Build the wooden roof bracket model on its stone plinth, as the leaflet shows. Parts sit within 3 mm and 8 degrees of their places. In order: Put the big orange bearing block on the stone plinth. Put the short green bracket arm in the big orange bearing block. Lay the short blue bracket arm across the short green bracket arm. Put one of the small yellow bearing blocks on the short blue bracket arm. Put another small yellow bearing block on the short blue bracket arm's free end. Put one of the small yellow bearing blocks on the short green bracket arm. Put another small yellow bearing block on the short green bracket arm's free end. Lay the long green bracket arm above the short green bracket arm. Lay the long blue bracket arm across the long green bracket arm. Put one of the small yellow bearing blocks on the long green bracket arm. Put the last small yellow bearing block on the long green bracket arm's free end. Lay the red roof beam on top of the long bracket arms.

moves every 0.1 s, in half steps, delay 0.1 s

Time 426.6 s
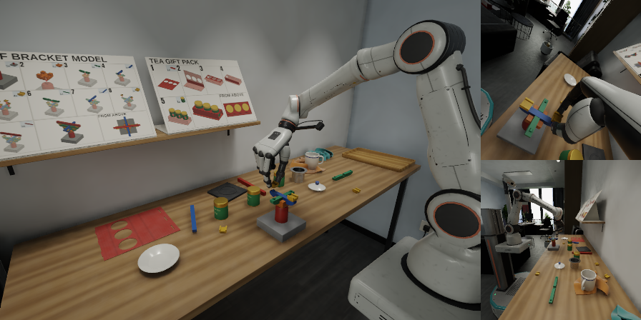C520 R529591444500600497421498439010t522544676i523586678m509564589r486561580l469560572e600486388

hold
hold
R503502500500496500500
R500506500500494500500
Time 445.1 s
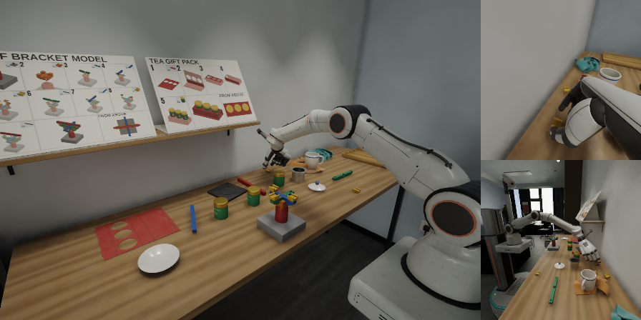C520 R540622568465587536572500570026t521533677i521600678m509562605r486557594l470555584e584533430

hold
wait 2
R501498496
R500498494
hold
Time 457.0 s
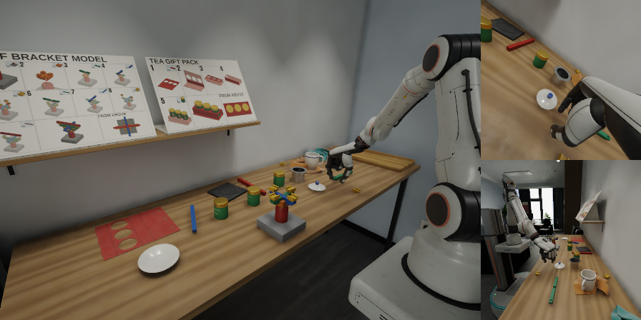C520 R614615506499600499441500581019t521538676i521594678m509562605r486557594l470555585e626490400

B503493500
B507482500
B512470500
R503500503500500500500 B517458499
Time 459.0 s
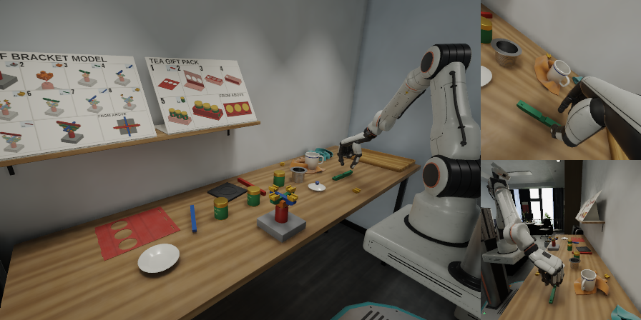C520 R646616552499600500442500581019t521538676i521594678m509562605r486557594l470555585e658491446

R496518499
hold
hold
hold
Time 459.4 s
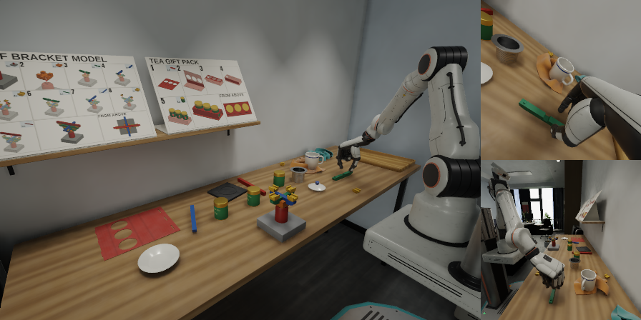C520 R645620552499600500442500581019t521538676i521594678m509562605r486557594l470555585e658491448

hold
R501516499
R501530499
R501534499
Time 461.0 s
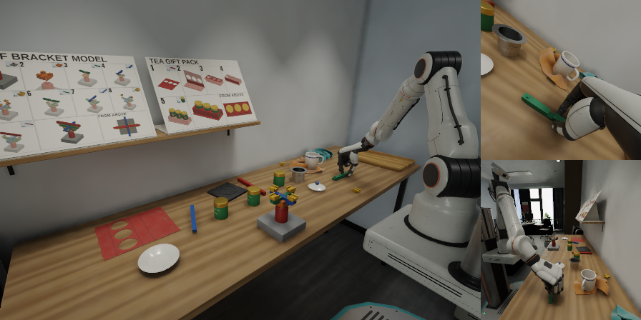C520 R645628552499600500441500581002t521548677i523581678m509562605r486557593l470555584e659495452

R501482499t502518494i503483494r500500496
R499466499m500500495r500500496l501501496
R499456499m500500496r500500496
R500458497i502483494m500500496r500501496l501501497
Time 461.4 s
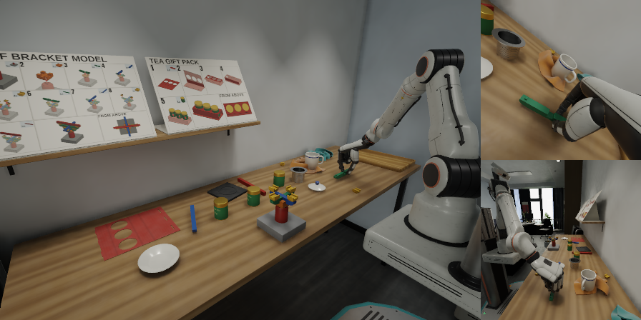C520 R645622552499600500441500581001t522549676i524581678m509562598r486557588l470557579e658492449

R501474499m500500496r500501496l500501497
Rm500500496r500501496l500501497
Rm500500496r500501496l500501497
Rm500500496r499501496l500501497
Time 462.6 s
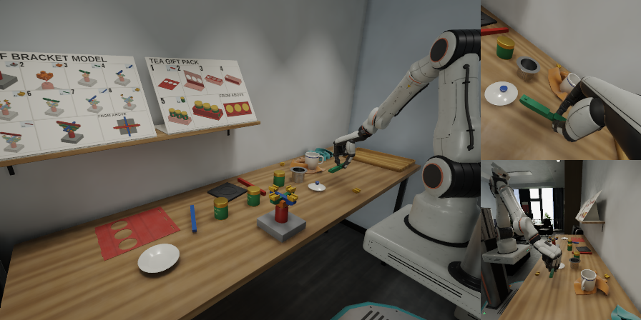C520 R628607533499600501441499581002t521549676i523580678m509563590r485560580l469560572e651482426

R434458427
R433458426
R431460427
R433462429497498503500
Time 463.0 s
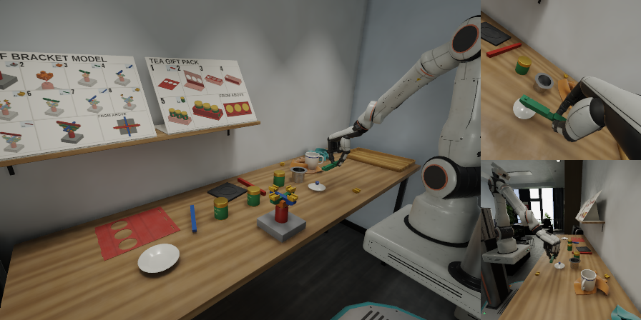C520 R613598517499600501442499581002t521549676i523580678m509563590r485560580l469560572e650479407

R431460427
R433462426
R433466426
R431468424
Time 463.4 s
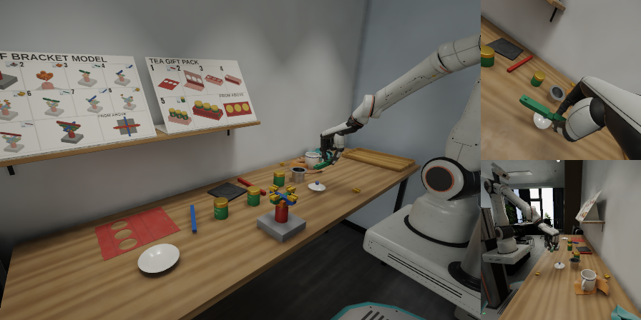C520 R598590501499600501441498581002t521549676i523580678m509563590r485560580l469560572e655479390

R430470426
R430472426
R428474425t503517495m500501499r500501499
R428478422
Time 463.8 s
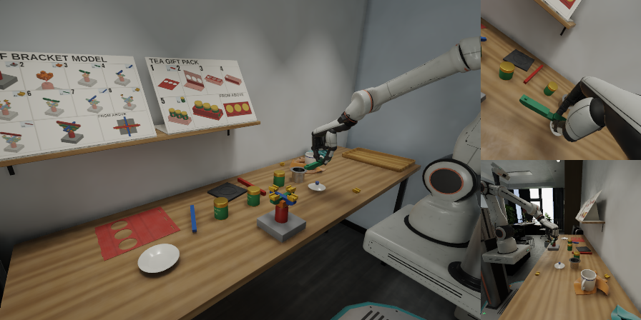C520 R583584484499600501441498581002t521549676i523580678m509564589r485561580l469560572e665482383

R428482425497498503500
R428484425
R427486423
R427490423496500502500
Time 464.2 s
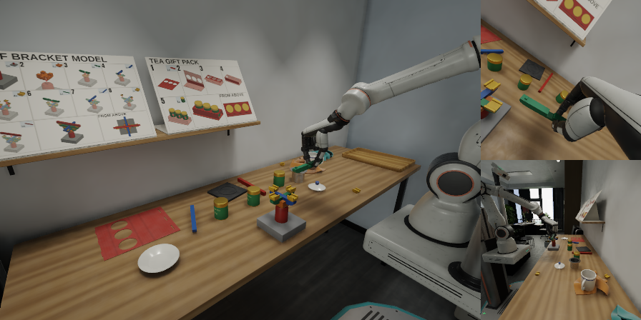C520 R567581467498600501441498581002t522549676i523580678m509564589r486561579l469560572e672482387

R427496423
R425502422
R428510422497498503500
R431518424
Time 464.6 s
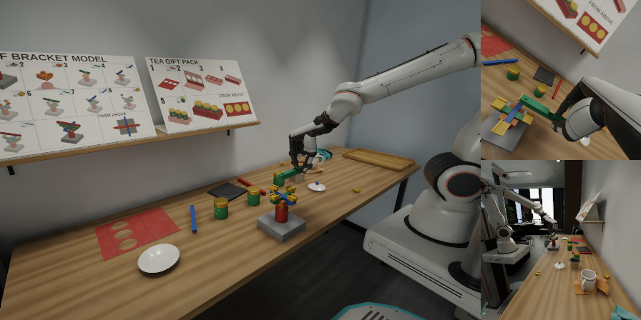C520 R552581450498600501441498581002t522549676i523580678m509564589r486561579l469560572e669480396

R436524431
R455530452
R475532474
R491520489
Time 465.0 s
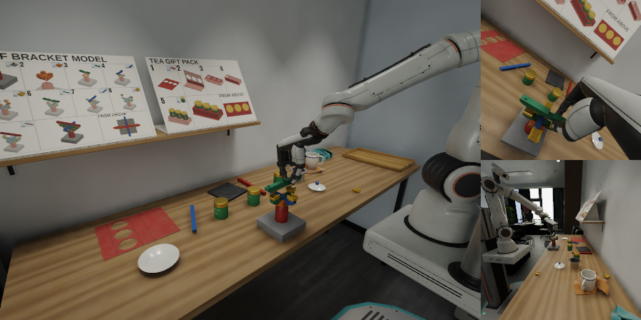C520 R541587439498600501441498581002t522549676i523580678m509564589r486561579l469560572e659479401

hold
hold
R503498503
R503498503499500501500
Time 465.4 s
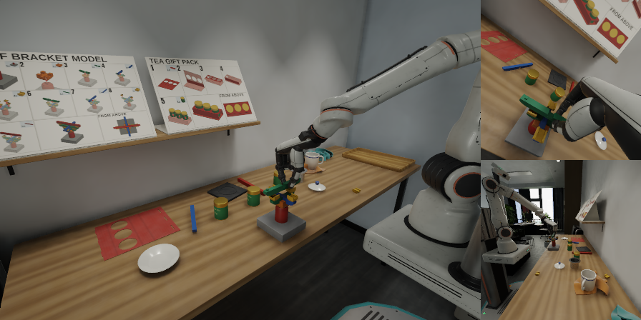C520 R541588439497600500441498581002t522549676i523580678m509564589r486561579l469560572e658479401

R501498501
R501500501
R501504501499498501500
R504508501
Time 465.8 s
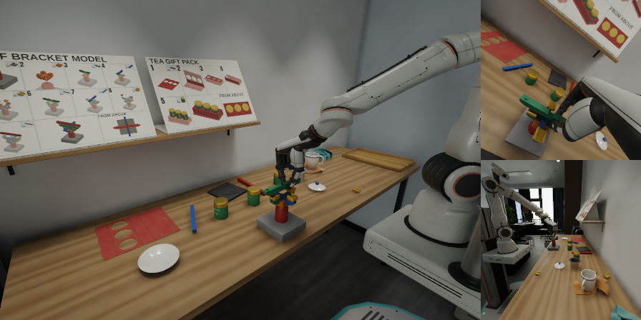C520 R541589439496600499440499580002t522549676i523580678m509564589r486561579l469560572e659479401

R504506501499498501500
R503506500
R501506501
R501508501
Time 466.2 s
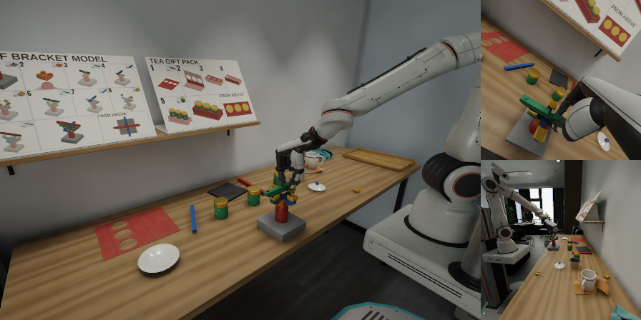C520 R541590439496600498440499580002t522549676i523580678m509564589r486561579l469560572e658479401

R501508501
Rt504517495
hold
R503500500
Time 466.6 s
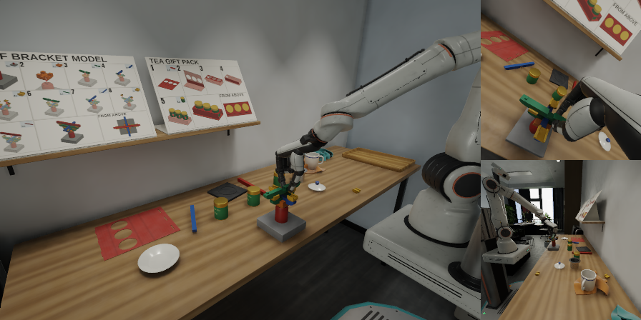C520 R541591439496600498440499580002t522549676i523580678m509564589r486561579l469560572e658479401

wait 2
Rt502509497i501492497
R501498501t499500500i500499500
Rt500499500i500501500
Rt500499500i500502500
Rt501498500i500502500
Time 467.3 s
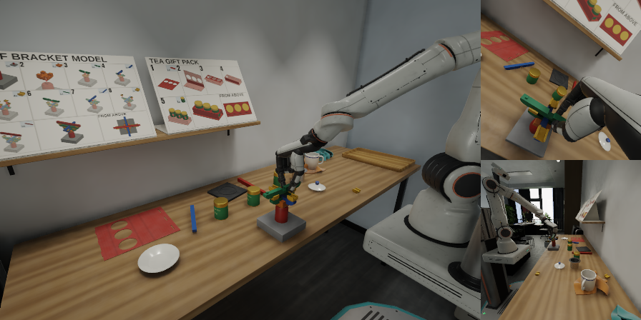C520 R541591439496600498440499580005t522547677i523582679m509564589r486561579l469560572e658479401

Rt501498500i500503500
Rt500492500i499509500m500498506r500498505l501498504
Rt499494500m500499506l500498504
Rt499497500m500498511r500498510l501497508
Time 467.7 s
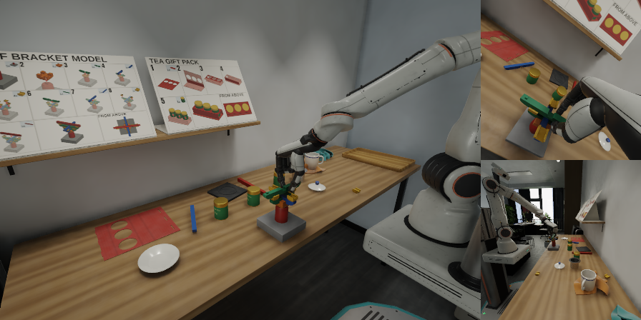C520 R541591439496600498440499580012t522542677i523588678m509563592r486560582l469558574e658479401

R501498501i499502500m500500506r500498507l500499505
Rm500501506r500500505l500500505
Rm500500503r500500503l500500502
Rm500500503r500500503l501500502
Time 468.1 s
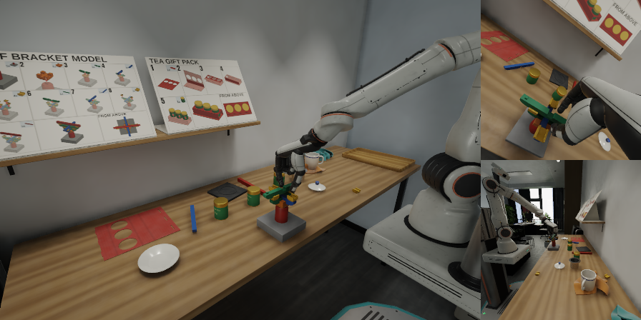C520 R541591439496600498440499580016t522541677i522592678m509563601r486558590l469557581e658479401

Rm499500503l501500502
R501490501m499500503r500499502l501500502
R501472501
R483458503500494500500t499497500i499502500m500500502l500499501
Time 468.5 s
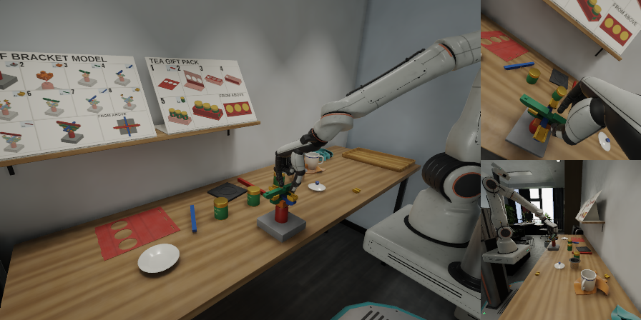C520 R541590439496600498440499580015t522541677i522592678m509562604r486557593l470556584e659479400

R451458509500480500500m500500501
R421470514501470499500
R404480517501466499500
R402490517500464500500
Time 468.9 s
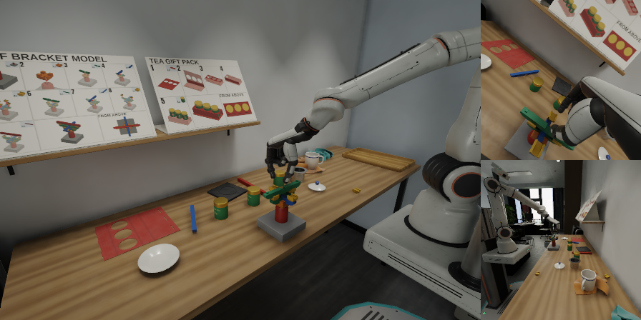C520 R531583440497600498430499571019t521538677i521594678m509562605r486557594l469556584e653478401

R402496517499462501500
R402498517500462503500
R402498517502464504500
R402502517502464504500
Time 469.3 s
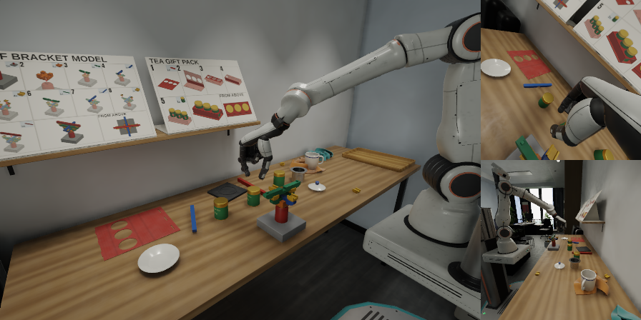C520 R506582444500600498411501545019t521538677i521594678m509562605r486557594l469556584e629481409

R402508517500462503500
R404522517500464503500
R406538516499466504500
R413554511499468504500
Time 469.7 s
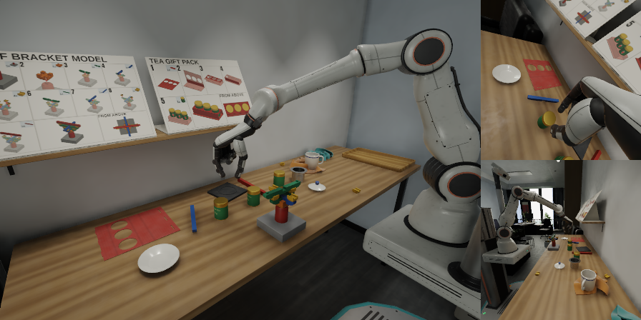C520 R484585448502600498402502519019t521538677i521594678m509562605r486557594l469556584e608491417

R415566511500468506500
R423574512500472506500
R428578512499474504500
R432578511499476504500
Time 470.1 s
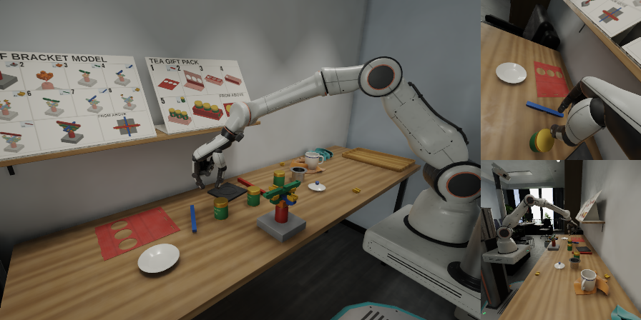C520 R466600450502600499400502495019t521538677i521594678m509562605r486557594l469556584e589508425

R434580509500476506500
R445574506500480506500
R466558504500488503500
R482536502500494503500
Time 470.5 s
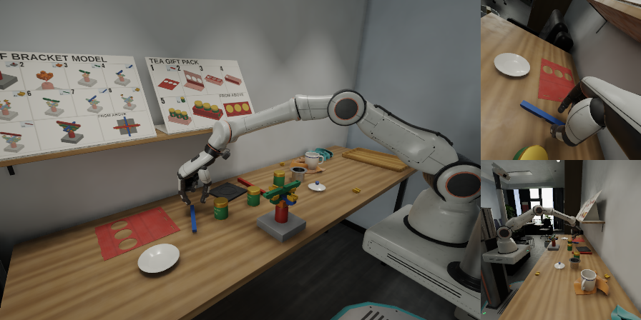C520 R453617452502600499402501478019t521538677i521594678m509562605r486557594l469556584e577527430

R493516499
hold
hold
hold
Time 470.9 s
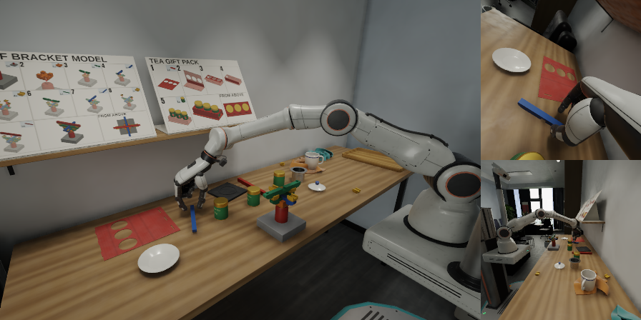C520 R451620452501600499403501477019t521538677i521594678m509562605r486557594l469556584e576529431

hold
hold
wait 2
R503512500499498501500
R504526498
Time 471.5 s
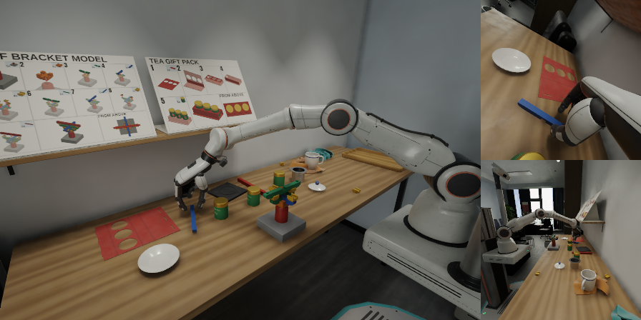C520 R451620452500600499403500477019t521538677i521594678m509562605r486557594l469556584e576530431

R504534498
R503526497t500504500i500496500
R503516497t500506500i500493500
R503508500t500506500
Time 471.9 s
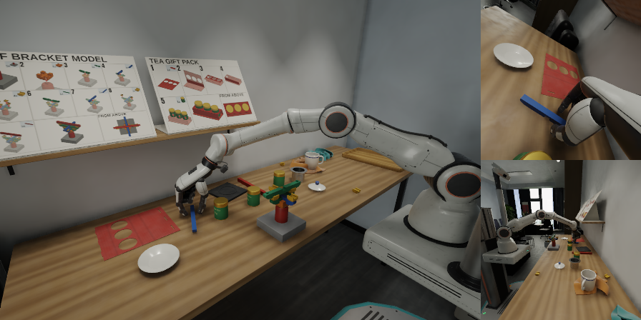C520 R451627452500600499403500476016t521540677i521593679m509562605r486557594l469556584e575532431

R503502500t500505500i501493500
Rt500505500i501493500
Rt500504500i501493500
Rt500505500i501493500
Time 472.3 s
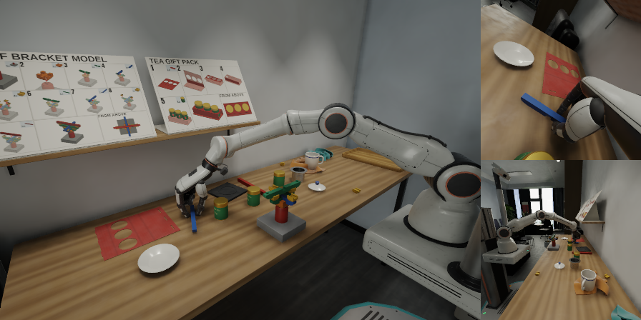C520 R451628452500600499403500476006t521546677i522585679m509562605r486557594l469556584e575532431

Rt500501500i500497499
Rt501507498i501492497m500500498r500500499l501500499
Rt501514495i502486494m500500495r500500496l501501496
Rt502519494i503482494
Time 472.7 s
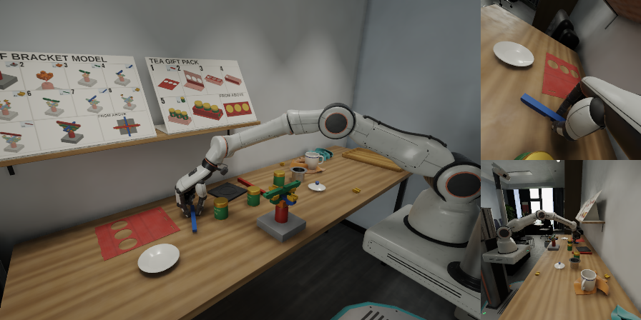C520 R451628452500600499403500476003t521548677i523580678m509562604r486557593l470556584e575532431

R503494500i503483494m500500495r500500496l501501496
R503480500m500500496r500500496l501501497
R503464500i503483494m500500496r500500496l501501497
R503456500m500500496r500501496l500501497
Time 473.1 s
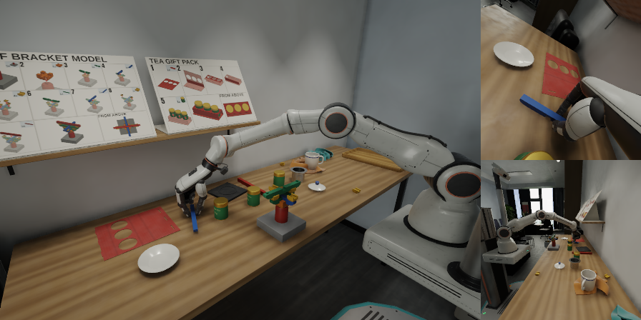C520 R451626452500600499403500476002t521548676i523580678m509562598r486557588l470557578e575531431

R503456500m500500496r500501496l500501497
R503472497m500500496r500501496l500501497
Rm500500496r500501496l500501497
R503498500m500500496l500501497
